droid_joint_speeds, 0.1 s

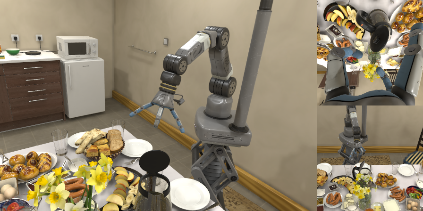R joints -56 25 89 0 45 -34, 295 404 375, 20 28 -94, -4 96 28, 45, tips 0 -30 111, 96 0 109, 0 29 111, -96 0 109. Torso joints 329. Camera 213 1132 749, 10 -92 -37, -99 -13 7

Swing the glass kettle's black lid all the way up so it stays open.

done
